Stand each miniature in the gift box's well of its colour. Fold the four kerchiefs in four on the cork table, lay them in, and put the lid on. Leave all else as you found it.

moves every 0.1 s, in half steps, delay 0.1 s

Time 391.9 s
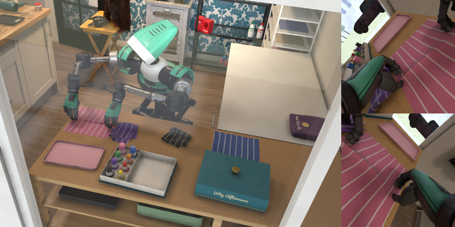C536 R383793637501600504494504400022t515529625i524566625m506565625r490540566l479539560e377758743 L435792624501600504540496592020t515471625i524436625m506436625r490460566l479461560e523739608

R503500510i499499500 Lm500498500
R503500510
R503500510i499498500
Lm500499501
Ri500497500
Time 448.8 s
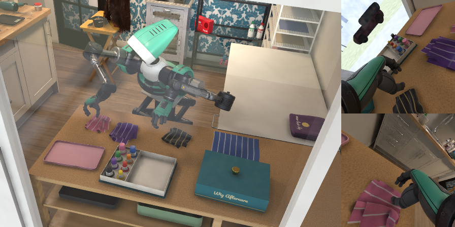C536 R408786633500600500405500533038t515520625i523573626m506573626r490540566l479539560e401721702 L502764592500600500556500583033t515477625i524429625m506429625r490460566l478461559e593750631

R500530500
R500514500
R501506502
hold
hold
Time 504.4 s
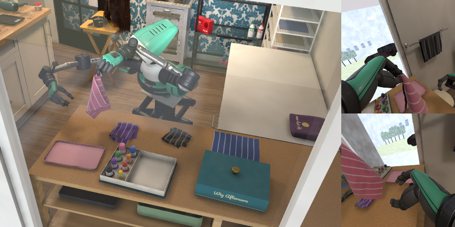C536 R381756623583553482485491402051t515514624i524579626m506579625r490540566l478539559e379754730 L425702609445580476540550577000t515461625i525453625m505450626r490457556l478458551e537711618

L501498502500526500500
L499498502500534500500
L499496502498536501500
L497496503501536502500
L496496501501536502500
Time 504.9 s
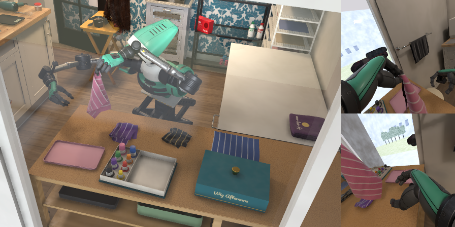C536 R381756623583553482485491402051t515514624i524579626m506579625r490540566l478539559e379754730 L424701610442581488556550566000t515461625i525453625m505450626r490457556l478458551e541716615

L496496501501536502500
L498496501500536500500e502520491
L499496502500536500500
L497496503501538502500
L495496504501538502500
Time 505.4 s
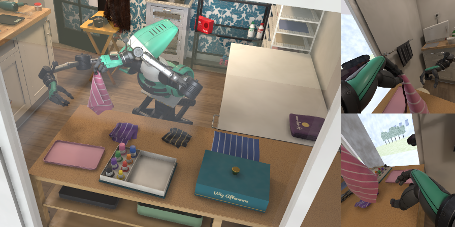C536 R381756623583553482485491402051t515514624i524579626m506579625r490540566l478539559e379754730 L424701611441581507573550546000t515461625i525453625m505450626r490457556l478458551e541722612

L494496502500536500500
L496496501500536500500
L495498504500536500500
L495498504501536502500
L495496504501536502500e461508501
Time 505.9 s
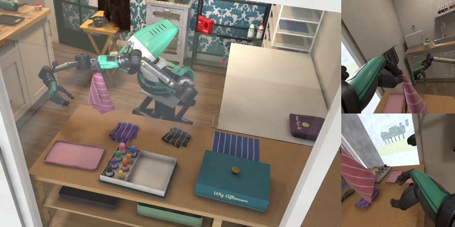C536 R381756623583553482485491402051t515514624i524579626m506579625r490540566l478539559e379754730 L423700612446581525584550521000t514461625i525453625m505450626r490457556l478458551e535727609

L494496502500536500500
L495496504500536500500
L495496504501536502500
L495496504501534502500
L495498504500528500500
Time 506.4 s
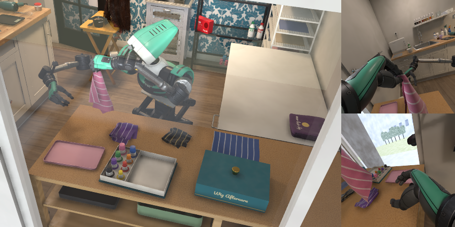C536 R381756623583553482485491402051t515514624i524579626m506579625r490540566l478539559e379754730 L421699614456580541586550494000t514461625i525453625m505450626r490457556l478458551e523729610

L497498503500522500500
L499498502500516500500
hold
hold
hold
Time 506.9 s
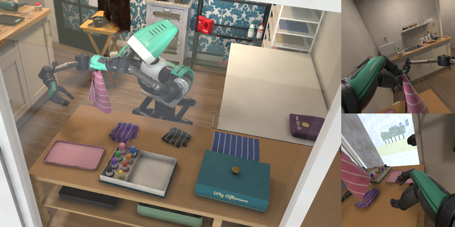C536 R381756623583553482485491402051t515514624i524579626m506579625r490540566l478539559e379754730 L421699614464580548584550479000t514461625i525453625m505450626r490457556l478458551e514727613

hold
hold
hold
hold
hold
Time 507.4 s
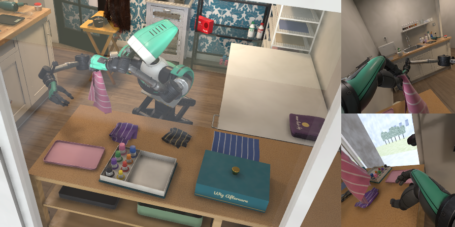C536 R381756623583553482485491402051t515514624i524579626m506579625r490540566l478539559e379754730 L421699614464580548584550479000t514461625i525453625m505450626r490457556l478458551e514727613

hold
hold
hold
hold
hold
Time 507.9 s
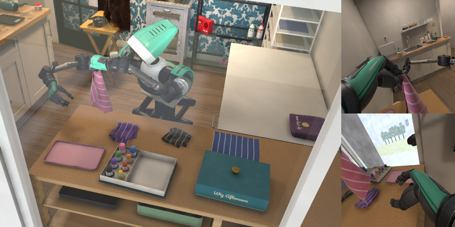C536 R381756623583553482485491402051t515514624i524579626m506579625r490540566l478539559e379754730 L421699614464580548584550479000t514461625i525453625m505450626r490457556l478458551e515727613

hold
hold
hold
hold
hold
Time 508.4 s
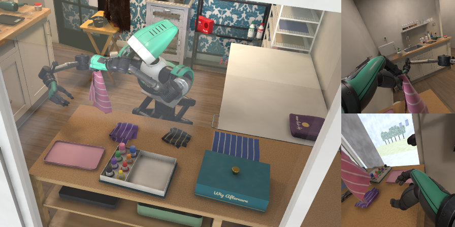C536 R381756623583553482485491402051t515514624i524579626m506579625r490540566l478539559e379754730 L421699614464580548584550479000t514461625i525453625m505450626r490457556l478458551e515727613

hold
hold
hold
hold
hold
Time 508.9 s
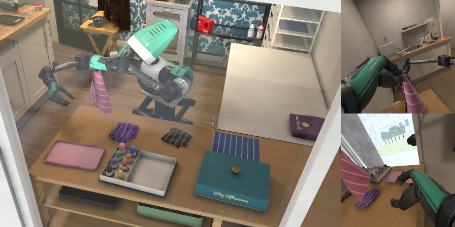C536 R381756623583553482485491402051t515514624i524579626m506579625r490540566l478539559e379754730 L421699614464580548584550479000t514461625i525453625m505450626r490457556l478458551e515727613

hold
hold
hold
hold
hold
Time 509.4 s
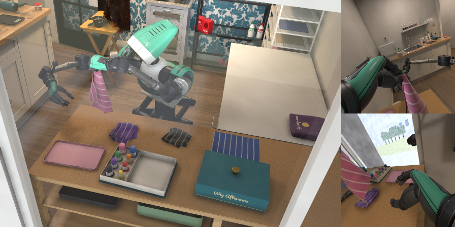C536 R381756623583553482485491402051t515514624i524579626m506579625r490540566l478539559e379754730 L421699614464580548584550479000t514461625i525453625m505450626r490457556l478458551e515727613

hold
hold
hold
hold
hold
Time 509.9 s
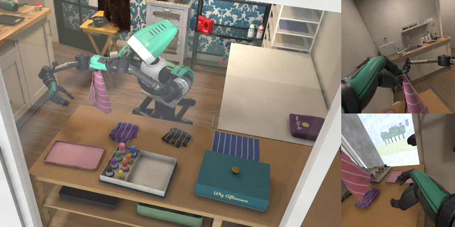C536 R381756623583553482485491402051t515514624i524579626m506579625r490540566l478539559e379754730 L421699614464580548584550479000t514461625i525453625m505450626r490457556l478458551e515727613

hold
hold
hold
hold
hold
hold
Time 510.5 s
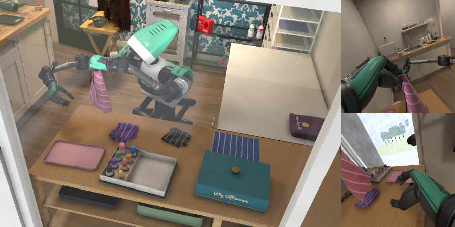C536 R381756623583553482485491402051t515514624i524579626m506579625r490540566l478539559e379754730 L421699614464580548584550479000t514461625i525453625m505450626r490457556l478458551e515727613

hold
hold
R502498501t500501500i500499500
R505496505499504498500t500505500i500495500m500495500 L500498500500492500500
R511494511501510498500 L502498499500484500500
R516490519501516498500t500502500i500499500m500499500 L502498499499474498500
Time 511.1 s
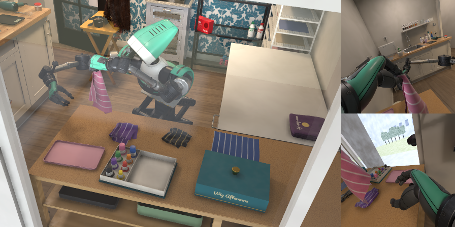C536 R381755623583553482484491402048t515515624i524578626m506578625r490540566l478539559e379754730 L421699614463580547584550480000t514461625i525453625m505450626r490457556l478458551e515728613

R521486523501520498500t501508499i500496499m500497499r500500499l501500499 L502498499500468500500e552502486
R523486525501522496500t501500500i500499500m500499500r500500501l501500500 L502498499500464500500
R524486527501522496500t500506499i500496499m500496499r500500499l500500499 L502500499500462500500
R525488524499522496500t500498501i500501501m500500501r500500501l500500501 L500500500500462500500
R523486525499522496500i500501500 L500498500500464500500
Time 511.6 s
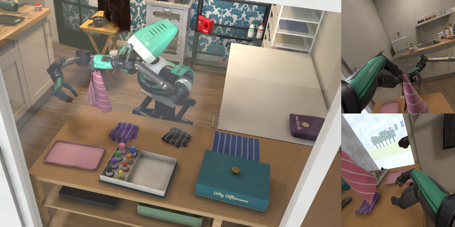C536 R386753628580551469467493406038t515521624i524573625m506574625r490540566l479539559e377754745 L420699613452580536587550504000t515461625i525453625m505450626r490457556l478458551e527728610

R523486525501520496500 L500498500500464500500
R523486525501520496500t500499500 L500500500500462500500e540476508
R525486522501522496500e507482546 L500500500500462500500
R526488520501522496500e508478543 L500500500499464498500
R528484517501522498500e508480535 L500496500498464499500
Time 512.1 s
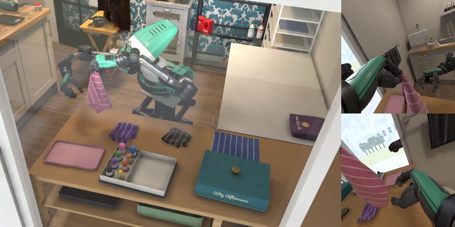C536 R391750633575548454450495414040t515519624i524574625m506574626r490540566l479539560e378751759 L420699612443580519581550531000t515461625i525453625m505450626r490457556l478458551e536723611

R529490515501520498500e507488531 L500500500500464500500
R528488511499520496500 L498500499500462500500
R529488507498520494500 L498500499500462500500
R532490502496522495500 L498500501499462498500
R531492498497520497500 L498498501500466500500
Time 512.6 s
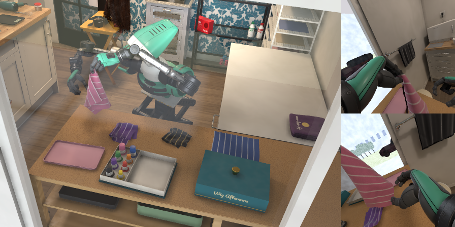C536 R398746636566546441435496424040t515519624i524574625m506574626r490540566l479539560e380747766 L419699611440580500567550555000t515461625i525453625m505450626r490457556l478458551e539716614

R520492499498512499500 L498498501500478500500
R508498498499506498500 Li496507497
L500500500499498498500
R500500500
hold
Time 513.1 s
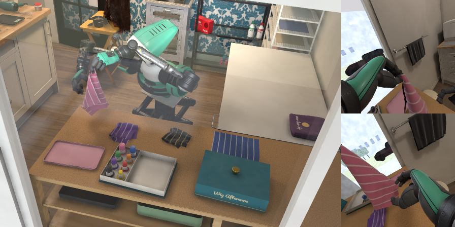C536 R402745635561544434427496431040t515519624i524574625m506574626r490540566l479539560e380746767 L419699611441580490557550565000t515461625i524452625m505450626r490457556l478458551e537713617

hold
R513496496498508499500 L500500500500486500500
R527494493497516497500 L498500501500472500500
R537492490497520497500 L496498501500464500500
R537490490497520497500 L496498501500462500500
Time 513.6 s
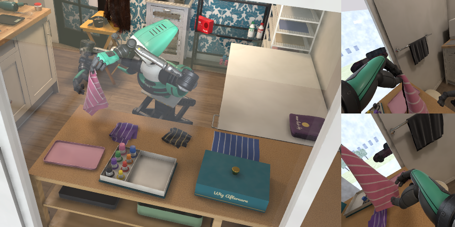C536 R404745634558542430424497435040t515519624i524574625m506574626r490540566l479539560e380746766 L419699610442580485551550570000t515461625i524452625m505450626r490457556l478458551e536711618

R536490488495522497500 L496500499500462500500e459482518
R536490488495522495500 L496500499499462498500
R536492488495522495500e495488460 L496500499499462498500e451488518
R536490488496520495500 L496498499498462499500e447490519
R537490490495520495500 L496500499498464501500
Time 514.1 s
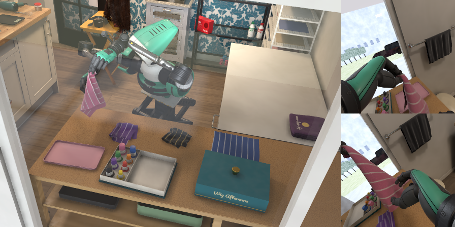C536 R412743631545538419413497450040t515519624i524574625m506574626r490540566l479539560e378745758 L418699609450580467526550583000t515461625i524452625m505451626r490457556l478458551e526706623

R536492488496522495500 L496500499500464500500
R536492488497522497500 L495500497500462500500
R536490488495522497500 L496498499499462498500
R532492489495520497500 L496498499499466498500
R528492490497516497500 L496498501500472500500
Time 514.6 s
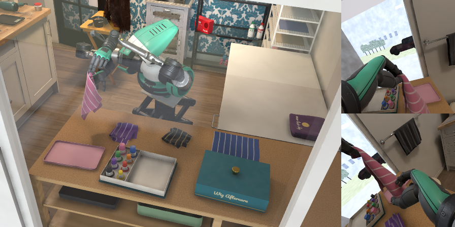C536 R421740628530533411405499467040t515519624i524574625m506574626r490540566l479539560e378741744 L417699608463580453499550587000t515461625i524452625m505451626r490457556l478458551e513703630

R523494492497512497500e509484456 L498500499498478501500
R517494495498508499500 L499500498498484501500
L500500500
R504498499500502500500 L501498502500496500500
L501498502
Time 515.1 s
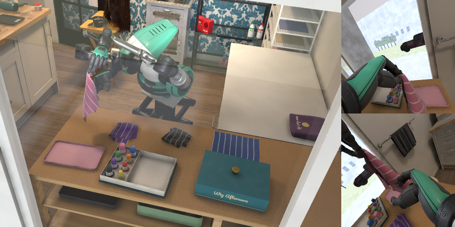C536 R425739626522531407403500477040t515519624i524574625m506574626r490540566l479539560e379739734 L417699608471580447484550585000t515461625i524452625m505451626r490457556l478458551e506702635

hold
hold
hold
hold
R500500500
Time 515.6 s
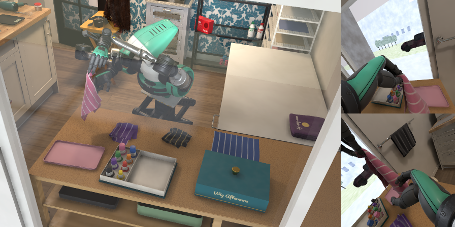C536 R425739626522531407403500477040t515519624i524574625m506574626r490540566l479539560e380738734 L417699608472580447483550585000t515461625i524452625m505451626r490457556l478458551e506702635

hold
hold
hold
hold
hold
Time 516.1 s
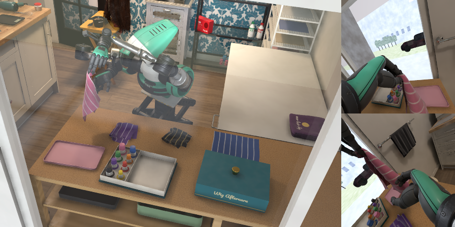C536 R425739626522531407403500477040t515519624i524574625m506574626r490540566l479539560e380739734 L417699608472580447483550585000t515461625i524452625m505451626r490457556l478458551e506702635

hold
hold
hold
hold
hold
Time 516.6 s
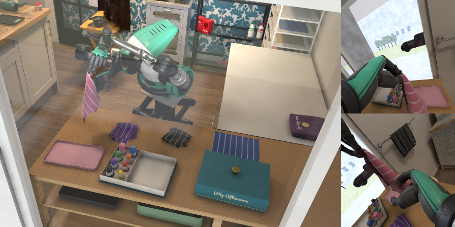C536 R425739626522531407403500477040t515519624i524574625m506574626r490540566l479539560e380739734 L417699608472580447483550585000t515461625i524452625m505451626r490457556l478458551e506702635

hold
hold
hold
hold
hold
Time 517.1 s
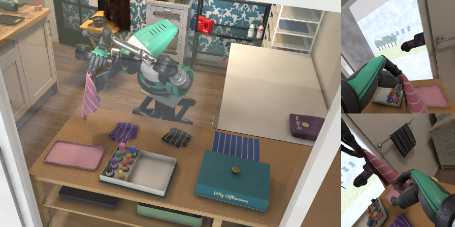C536 R425739626522531407403500477040t515519624i524574625m506574626r490540566l479539560e380739734 L417699608472580447483550585000t515461625i524452625m505451626r490457556l478458551e506702635

hold
hold
hold
hold
hold
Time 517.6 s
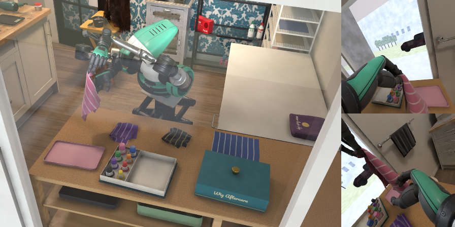C536 R425739626522531407403500477040t515519624i524574625m506574626r490540566l479539560e380739734 L417699608472580447483550585000t515461625i524452625m505451626r490457556l478458551e506702635

hold
hold
hold
hold
hold
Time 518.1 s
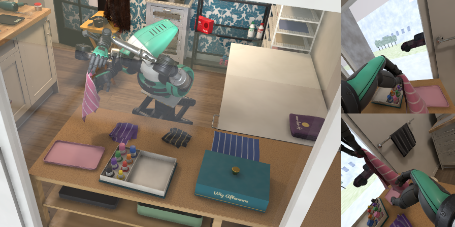C536 R425739626522531407403500477040t515519624i524574625m506574626r490540566l479539560e380739734 L417699608472580447483550585000t515461625i524452625m505451626r490457556l478458551e506702635

hold
hold
hold
hold
hold
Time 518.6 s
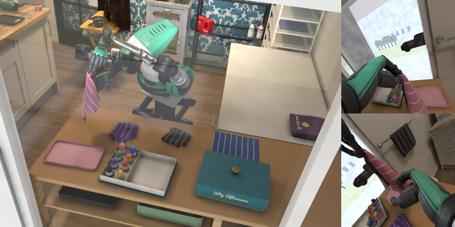C536 R425739626522531407403500477040t515519624i524574625m506574626r490540566l479539560e380739734 L417699608472580447483550585000t515461625i524452625m505451626r490457556l478458551e506702635

hold
hold
hold
hold
hold
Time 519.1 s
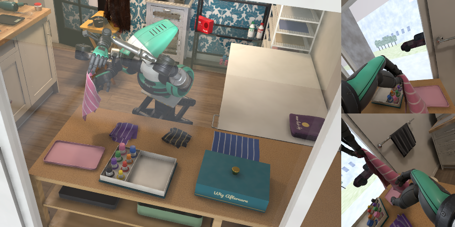C536 R425739626522531407403500477040t515519624i524574625m506574626r490540566l479539560e380739734 L417699608472580447483550585000t515461625i524452625m505451626r490457556l478458551e506702635

hold
hold
hold
hold
hold
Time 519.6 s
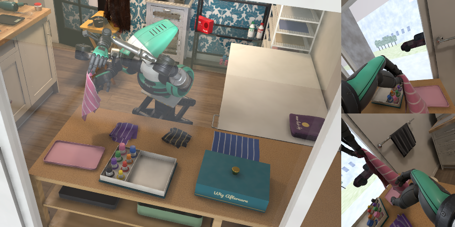C536 R425739626522531407403500477040t515519624i524574625m506574626r490540566l479539560e380739734 L417699608472580447483550585000t515461625i524452625m505451626r490457556l478458551e506702635

hold
hold
hold
hold
hold
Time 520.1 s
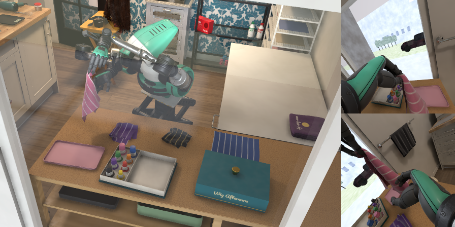C536 R425739626522531407403500477040t515519624i524574625m506574626r490540566l479539560e380739734 L417699608472580447483550585000t515461625i524452625m505451626r490457556l478458551e506702635

hold
hold
hold
R501500496500502500500t500502500i500498500m500497499
R503500489500504500500t500505500i500493500m500494499
R505500482500506500500t500505500i500491500
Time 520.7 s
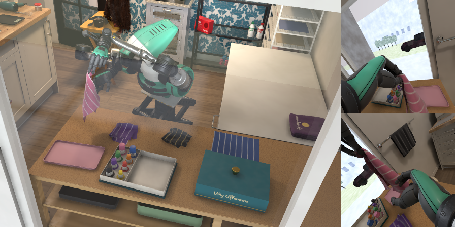C536 R425739626521531407403500478039t515519624i524574625m506574626r490540566l479539560e380739733 L417699608472580447483550585000t515461625i524452625m505451626r490457556l478458551e506702635

R507498479500508500500t500505500i500496500m500496500e508504462
R506498478500508500500t500504500i500496500m500496500e510508460
R504500476500508500500t500504500m500496500e508512462
R502500477t500501500i500499500m501500500e508514469
R500498477t500506498i500497499m500498499r500500499l500500499e506518476
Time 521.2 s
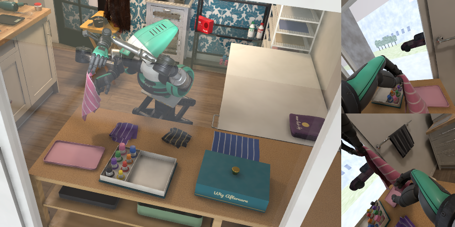C536 R426739620516531406401500483024t515527624i524565625m506566625r490540566l479539560e382739725 L417699608472580447483550585000t515461625i524452625m505451626r490457556l478458551e506702635

R497498476t500502500i500499500m500499500r500500499e503520481
R496500476t500504499i500498500m500498500e503516482
R496500476t500509498i499496499m500496499r500500497l501500498e504512484 Le503496503
R494498479t500499500i500501500m500500501r500500501l500500501
R495498481m500501501l500500501
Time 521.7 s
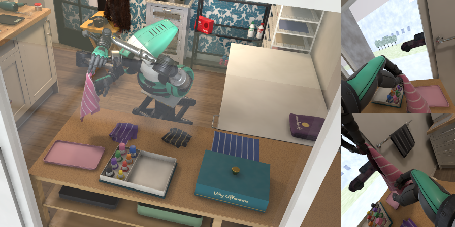C536 R425739614515531406401500484015t516533623i523562625m506563624r490540565l479539559e383743719 L417699608472580447483550585000t515461625i524452625m505451626r490457556l478458551e506702635

R497500482r500500502
R498500484
R497500490t500499501
R499498496
hold
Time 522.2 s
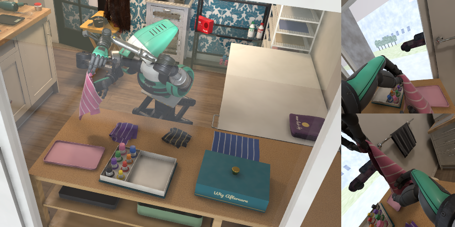C536 R424739610515531406401500484020t515529624i524564625m506564625r490540566l478539560e384744717 L417699608472580447483550585000t515461625i524452625m505451626r490457556l478458551e506701636

hold
hold
hold
hold
hold
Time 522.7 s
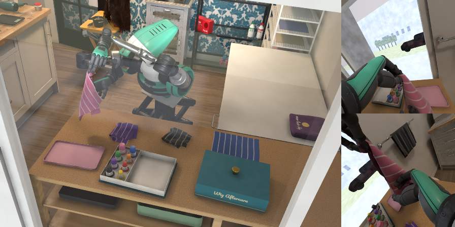C536 R424739610515531406401500484020t515529625i524564625m506564625r490540566l478539560e384744717 L417699608472580447483550585000t515461625i524452625m505451626r490457556l478458551e506701636

hold
hold
hold
hold
hold
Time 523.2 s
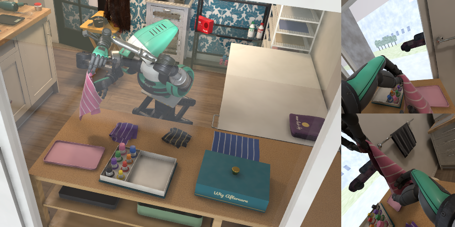C536 R424739610515531406401500484020t515529625i524564625m506564625r490540566l478539560e384744717 L417699608472580447483550585000t515461625i524452625m505451626r490457556l478458551e506701636

hold
hold
hold
hold
hold
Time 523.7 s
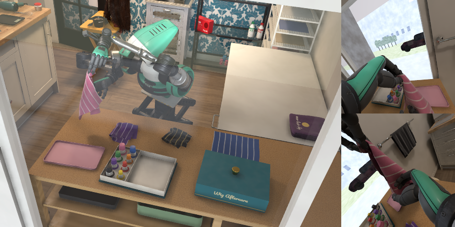C536 R424739610515531406401500484020t515529625i524564625m506564625r490540566l478539560e384744717 L417699608472580447483550585000t515461625i524452625m505451626r490457556l478458551e506701636

hold
hold
hold
hold
R501500498t500502500m500499500
R503498495
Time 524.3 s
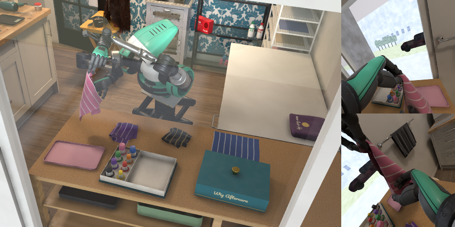C536 R424739610515531406401500484020t515529625i524564625m506564625r490540566l478539560e384744717 L417699608472580447483550585000t515461625i524452625m505451626r490457556l478458551e506701636

R506498492t500507498i500498500m500497499r500500499l501500499
R507498490t500503500i500499500m500498500r499500500l501500500
R507498490t500502500m500499500r499500500
R506498490t501508498i499497499m500496499r500500498l500500499
R506498492t500499500i500499500m500499500r501500500l500499500
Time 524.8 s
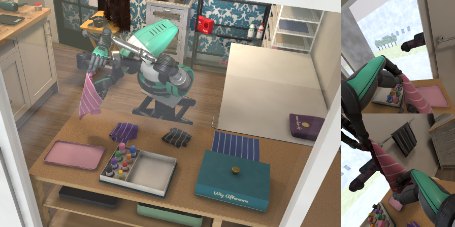C536 R426739608515531406401500484013t515534624i524563625m506562625r489540566l479539559e385744715 L417699608472580447483550585000t515461625i524452625m505451626r490457556l478458551e506701636

R505498495t500505499i500498500m500497499r501500499l500500499
Rt499496501i501501501m500501501r500500501l500500501
Rt499500500m500499500
Rt499496501i500499500m500501501
hold
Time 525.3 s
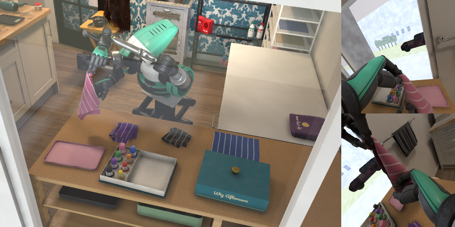C536 R426739606515531406401500484010t515536624i524562625m506559625r490540566l478539559e386744713 L417699608472580447483550585000t515461625i524452625m505451626r490457556l478458551e506701636

hold
Rt500499500
hold
hold
hold
